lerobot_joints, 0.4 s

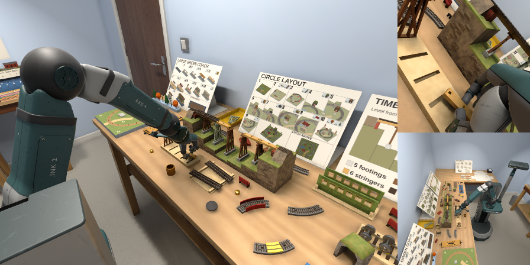R joints 67 19 117 6 -3, 283 -483 26, -3 -1 -100, 43 -90 0, 3, tips 18 33 107, 18 57 108, 7 44 68. Torso joints 537. Base. Camera -361 -154 562, 74 -43 -51, -53 -84 -7
{"j1.pos": 66.6, "j2.pos": 19.5, "j3.pos": 117.3, "j4.pos": 6.2, "j5.pos": -2.7, "grip.pos": 3, "thumb_x.pos": 18.3, "thumb_y.pos": 32.8, "thumb_z.pos": 106.7, "index_x.pos": 18.3, "index_y.pos": 57.5, "index_z.pos": 108.3, "middle_x.pos": 6.6, "middle_y.pos": 43.9, "middle_z.pos": 67.8, "t1.pos": 536.9, "forward.pos": 0.0, "left.pos": 0.0, "turn_left.pos": 0.0}

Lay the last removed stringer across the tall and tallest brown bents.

{"j1.pos": 70.8, "j2.pos": 17.3, "j3.pos": 109.5, "j4.pos": 16.3, "j5.pos": -1.8, "grip.pos": 0, "thumb_x.pos": 18.2, "thumb_y.pos": 37.3, "thumb_z.pos": 104.1, "index_x.pos": 19.5, "index_y.pos": 50.4, "index_z.pos": 104.7, "middle_x.pos": 6.6, "middle_y.pos": 43.9, "middle_z.pos": 63.4, "t1.pos": 536.9, "forward.pos": -0.1, "left.pos": 0.0, "turn_left.pos": 0.0}
